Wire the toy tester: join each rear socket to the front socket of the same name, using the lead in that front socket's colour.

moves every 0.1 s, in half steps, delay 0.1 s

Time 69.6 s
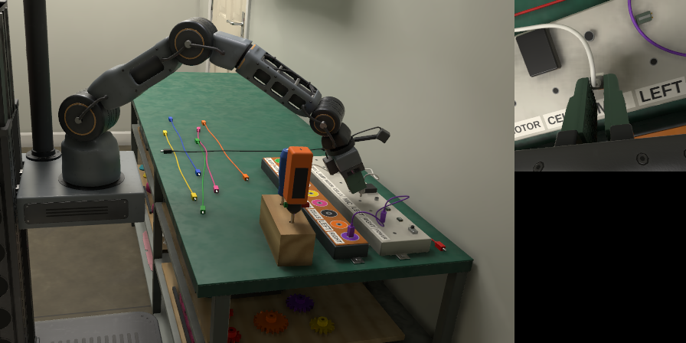C521 R569626563549587507514501401011e468548572

R500510500
R500512500
R500512500
R500514500
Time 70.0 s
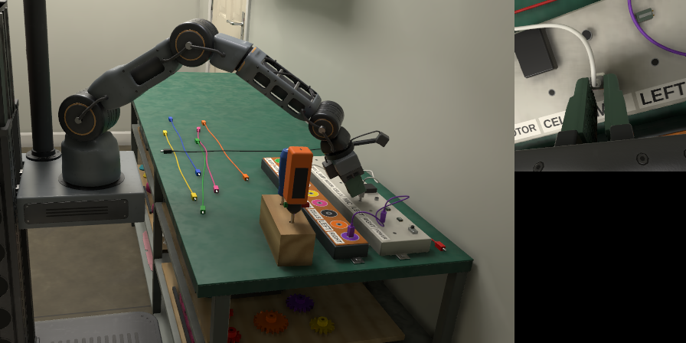C521 R569628563549587508514501401011e468549572

R500518500
R500526500
R500532500
R500532500
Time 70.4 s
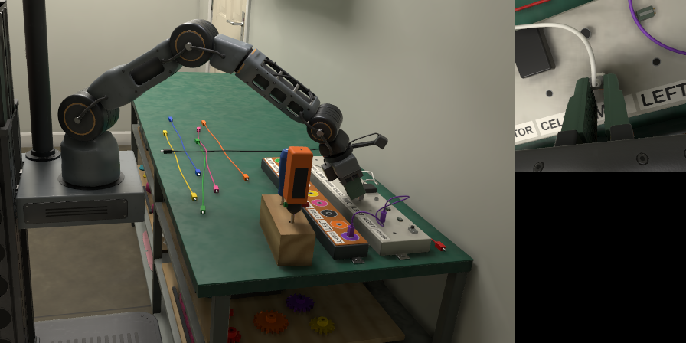C521 R569629563551586508514501401011e469549571

R500528500
R500510500
R500500500
R500498500
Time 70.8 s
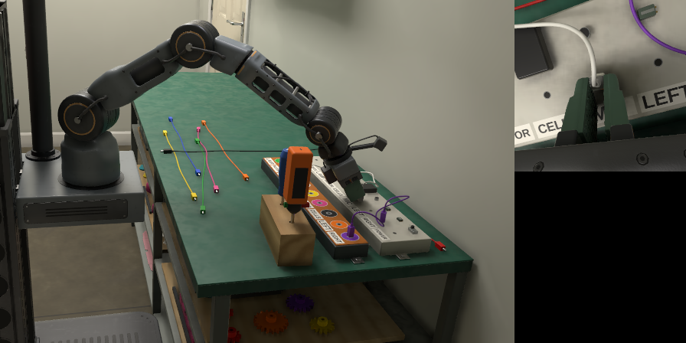C521 R569630563551586508514501401011e469550572

hold
R500498500
hold
hold
hold
R500498500500500500517
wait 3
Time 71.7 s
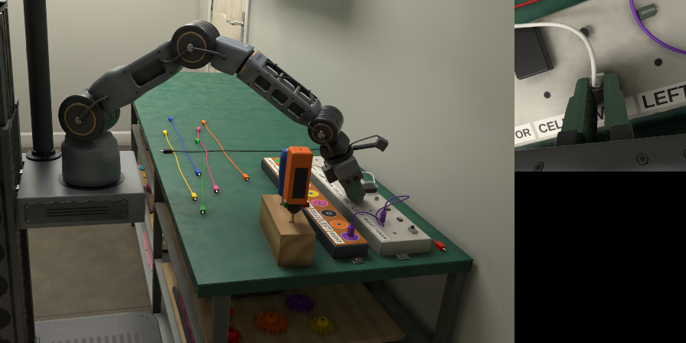C521 R569630563549587508514501401011e469550572

hold
hold
hold
hold
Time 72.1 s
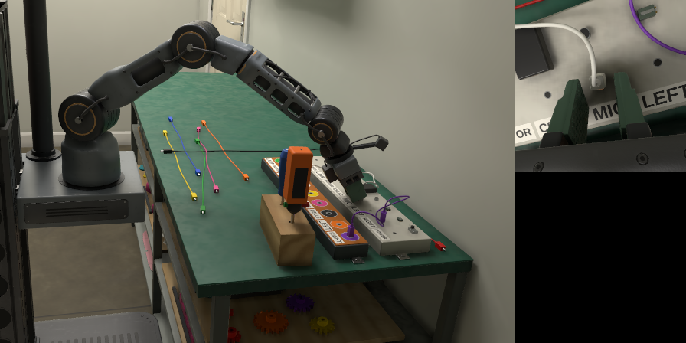C521 R569630563549587508514501401028e469550572

R496490498
R486470497
R470444502
R453422513500504504500
R437428539499508508500
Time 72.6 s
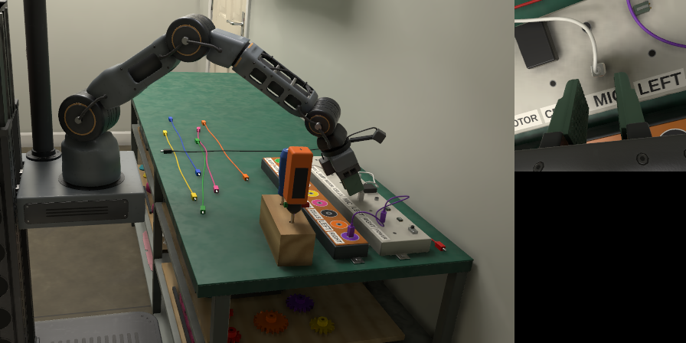C521 R564621563549587507513501401028e461541573

R425456569499514514500
R422482594500520522500
R425498601500528528500
R425506601500534534500
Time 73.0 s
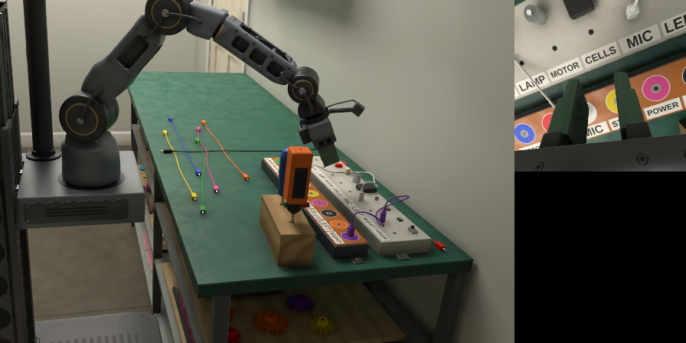C521 R548613579539592502501501400028e451532581

R425508603503540540500
R425508605507544544500
R427510605511544543500
R425510605515544543500
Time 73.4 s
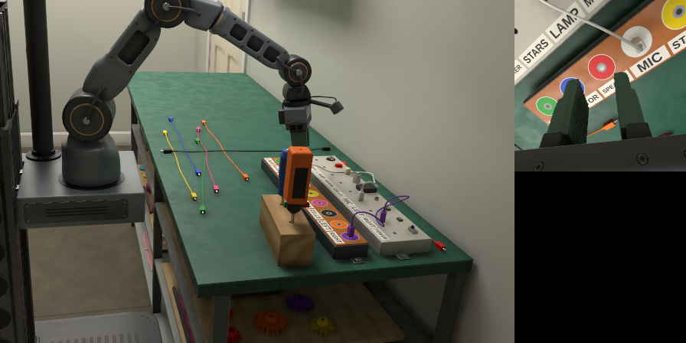C521 R532614601511599498471501404028e450532590

R427510603519544541500
R425510603523544541500
R425510603525544538500
R425510603529544536500
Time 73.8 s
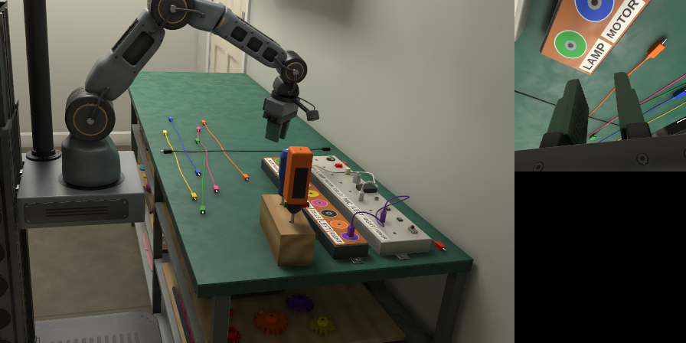C521 R516616624483598514441501419028e450533595

R425510601530544534500
R425508599532544530500
R423508604536544528500
R423510604540544523500
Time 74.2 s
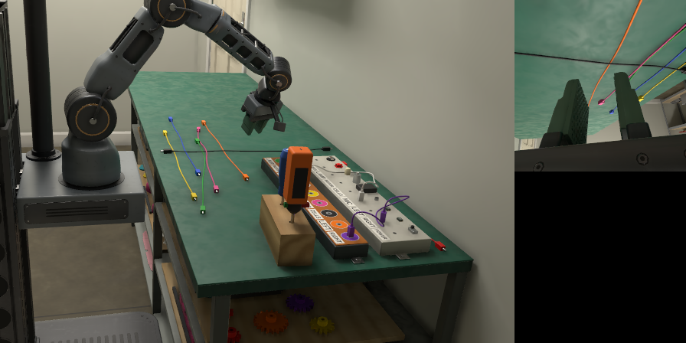C521 R500618646471586543418501442028e447531598

R425510601540544521500
R425510599537542517500
R423512602535538514500
R425514601531530508500
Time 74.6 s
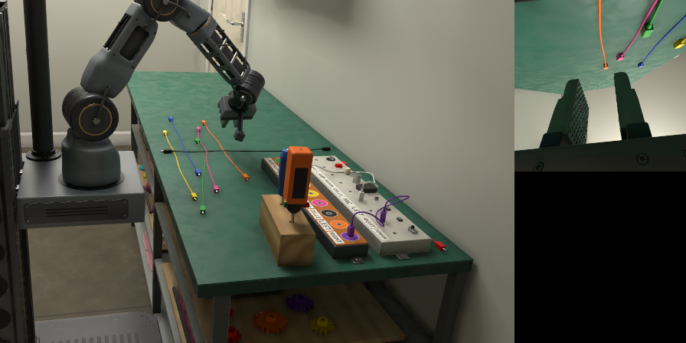C521 R484620668478565573404500471028e440529602

R427516601524526504500
R433524597516520503500
R442532586510512503500
R459536569506506502500
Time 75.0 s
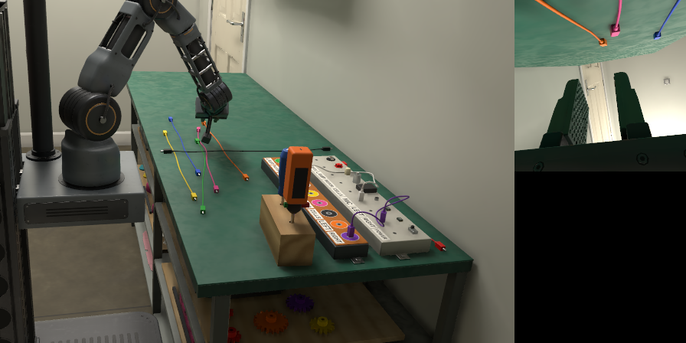C521 R468624689489552585401500487028e437532613

R475532546
R490522523
R497512508
hold
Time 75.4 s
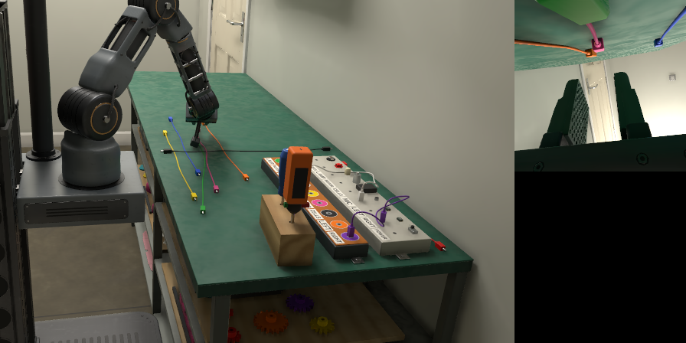C521 R464630698490550586401500489028e437535618

hold
hold
R499508510500502500500
R497516520500504500500
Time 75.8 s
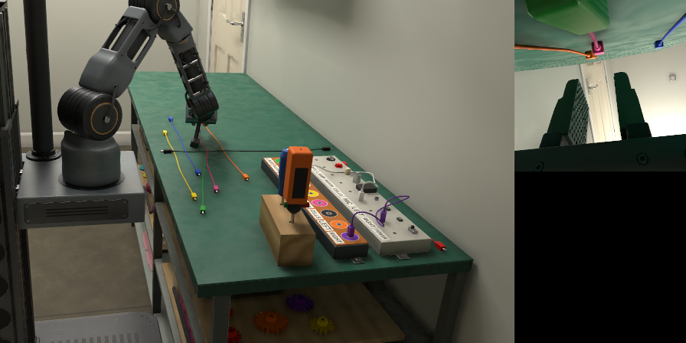C521 R464631699491550586401500489028e438536619

R496522526500504500500
R496522526502504500500
R498522524
R499520520
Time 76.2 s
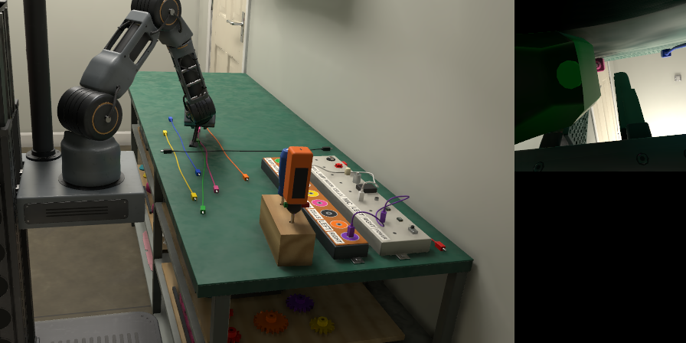C521 R463636705493550587400500492028e438540624

R499516510
R498512504
hold
hold
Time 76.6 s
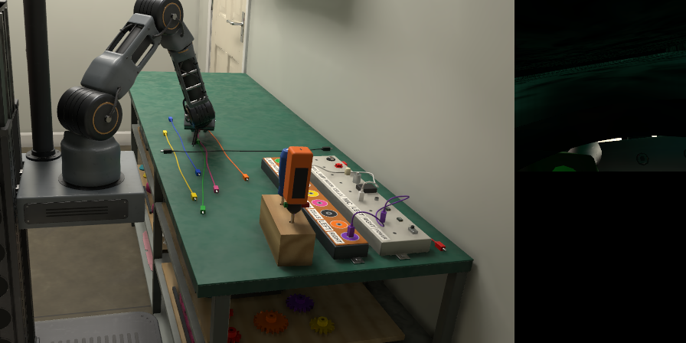C521 R463638706493549587400500492028e439541626

R500504500498500500472
hold
hold
hold
hold
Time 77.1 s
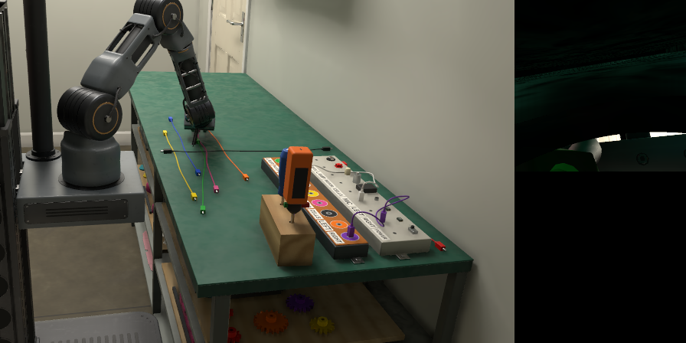C521 R463638706493550586400500492018e439541626

hold
hold
hold
R502484494
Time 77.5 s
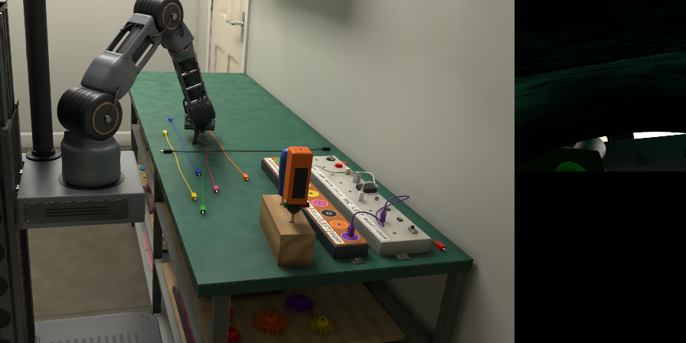C521 R463638706493550586400500492011e439541626

R509462481
R527444452498498500500
R543442423492494501500
R553450404486488499500
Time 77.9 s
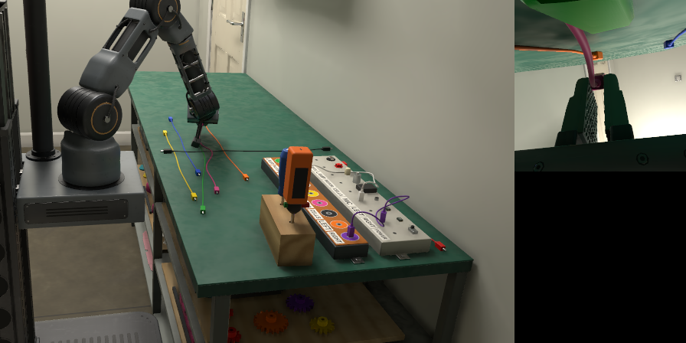C521 R468628696491552585401500490011e438534616

R559460396480484497500
R563470391474480496500
R564474389467476492500
R562478389463470491500
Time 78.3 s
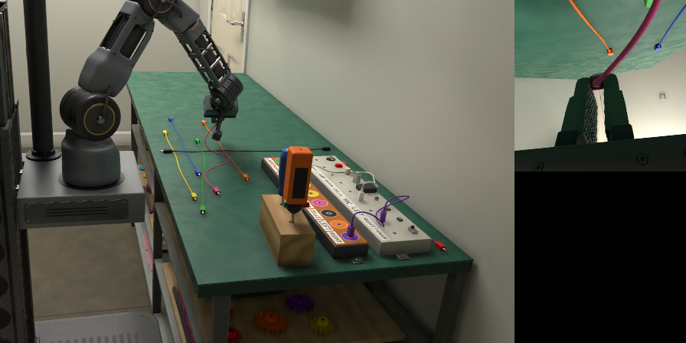C521 R481620673482567572403500475011e439528603

R562480389461468487500
R562482389459468485500
R564480389459468481500
R564482387460466479500
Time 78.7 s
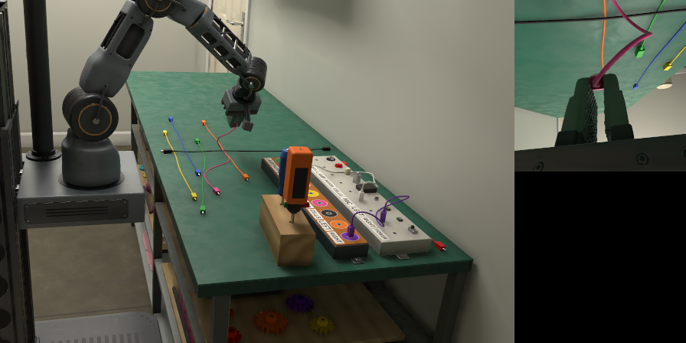C521 R495616649477587544412501453011e440528597

R564484387462466477500
R560486390464468474500
R560484390466468472500
R562484387468466470500
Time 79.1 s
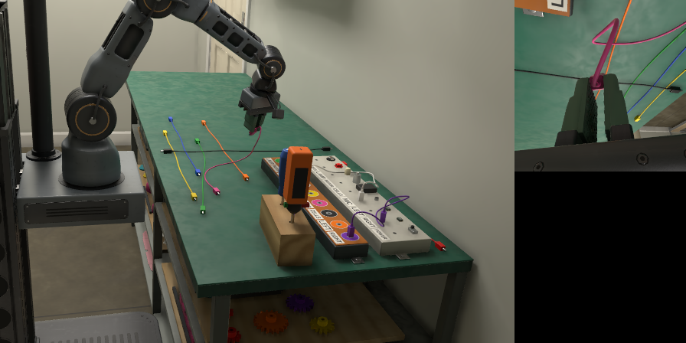C521 R508612624488598515426501433011e441527593

R562486385470466468500
R560488388472466466500
R560490390474466466500
R562492385475468464500
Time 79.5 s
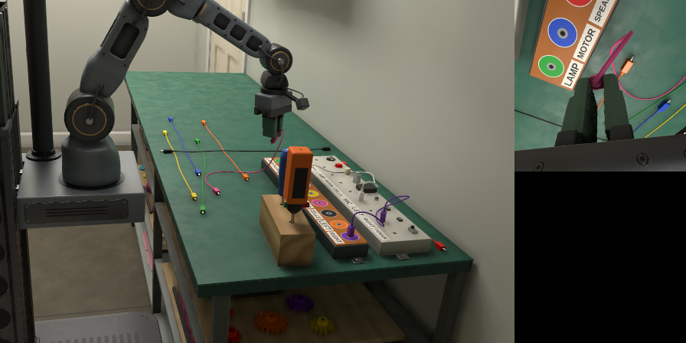C521 R521610600511599494445501416011e439526588

R562494385477468463500
R562494385482470465500
R562498385486474469500
R560510388490480475500
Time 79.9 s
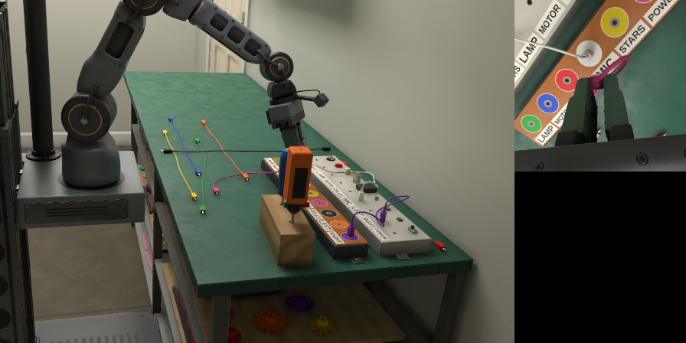C521 R534609575537592486464501407011e439525582

R559526392493486480500
R542554419495490486500
R525576452497494492500
R511566481
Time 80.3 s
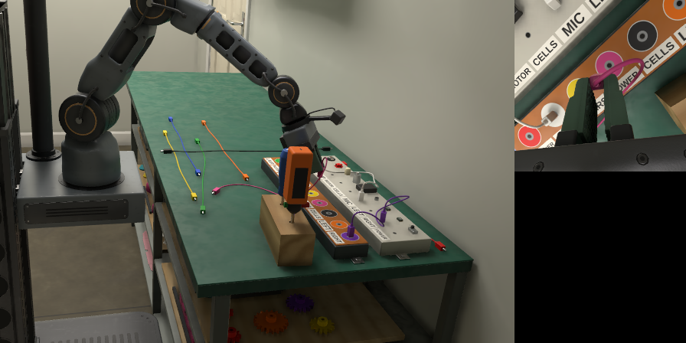C521 R543619558548587487472501404011e448531575

R504546494
R500524498
hold
hold
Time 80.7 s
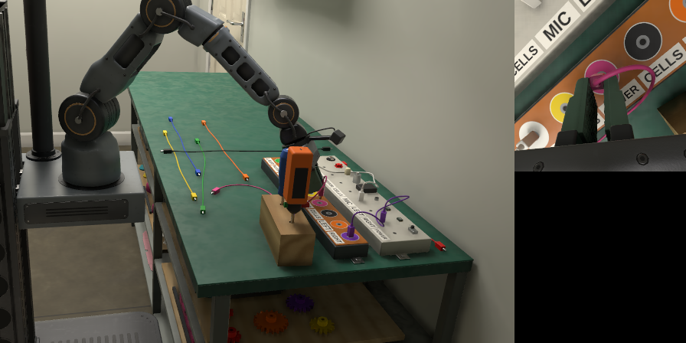C521 R544625557548587487472501404011e452533574

hold
R498504502
R498508502500500498500
R498508500
R500508500
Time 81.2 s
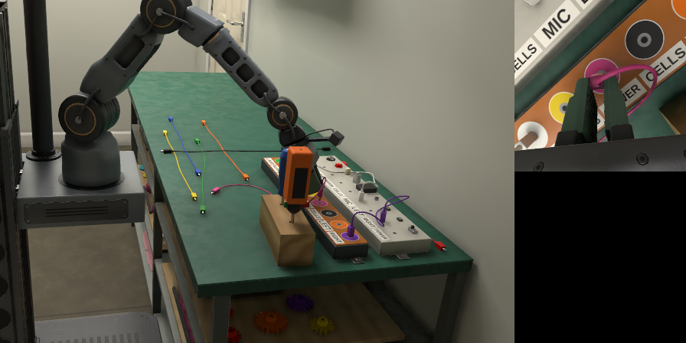C521 R544627557549586487472501404011e452533574

R500510500
R500512500
R500514500
R500518500
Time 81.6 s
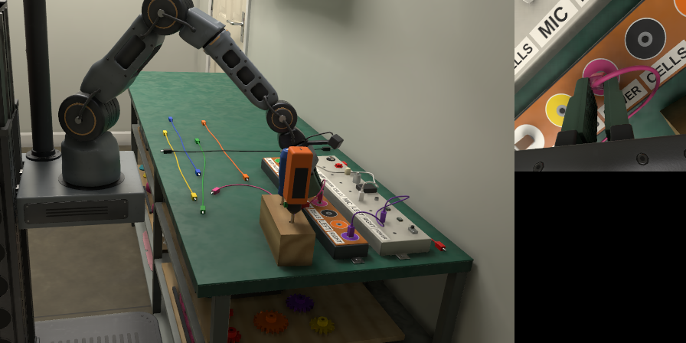C521 R544629557549586486472501404011e453534574

R500524500
R500530500
R500530500
hold
